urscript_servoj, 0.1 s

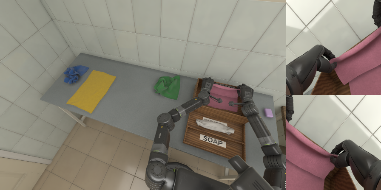R joints 67 29 -55 71 7 -35 51, 770 -194 121, 66 3 -75, 75 8 66, 2, tips 16 44 121, 21 60 125, 4 61 124, -13 56 121, -28 59 109. L joints 72 8 -63 59 -4 -43 63, 773 17 120, 66 -5 -75, -75 9 -66, 1, tips 16 -42 122, 20 -59 126, 5 -57 125, -13 -51 122, -28 -53 109. Torso joints 255. Base. Camera 10 220 1010, 48 24 -84, 34 -94 -7
servoj([1.1655, 0.4987, -0.9579, 1.2379, 0.1268, -0.6187, 0.8938]) # right
rq_move(249) # right
set_thumb([0.016, 0.044, 0.121]) # right
set_index([0.021, 0.060, 0.125]) # right
set_middle([0.004, 0.061, 0.124]) # right
set_ring([-0.013, 0.056, 0.121]) # right
set_little([-0.028, 0.059, 0.109]) # right
servoj([1.2616, 0.1358, -1.0935, 1.0379, -0.0763, -0.7515, 1.0996]) # left
rq_move(252) # left
set_thumb([0.016, -0.042, 0.122]) # left
set_index([0.020, -0.059, 0.126]) # left
set_middle([0.005, -0.057, 0.125]) # left
set_ring([-0.013, -0.051, 0.122]) # left
set_little([-0.028, -0.053, 0.109]) # left
set_torso([0.255])
set_base([0.000, 0.000, 0.0000])

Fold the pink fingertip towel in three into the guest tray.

servoj([1.1495, 0.5013, -0.9531, 1.2468, 0.1163, -0.6194, 0.8997]) # right
rq_move(255) # right
set_thumb([0.017, 0.052, 0.118]) # right
set_index([0.020, 0.051, 0.122]) # right
set_middle([0.004, 0.060, 0.123]) # right
set_ring([-0.013, 0.057, 0.121]) # right
set_little([-0.028, 0.060, 0.109]) # right
servoj([1.2446, 0.1408, -1.0917, 1.0547, -0.0958, -0.7558, 1.1106]) # left
rq_move(255) # left
set_thumb([0.016, -0.053, 0.118]) # left
set_index([0.020, -0.048, 0.122]) # left
set_middle([0.004, -0.054, 0.124]) # left
set_little([-0.028, -0.054, 0.109]) # left
set_base([0.000, 0.000, 0.0001])
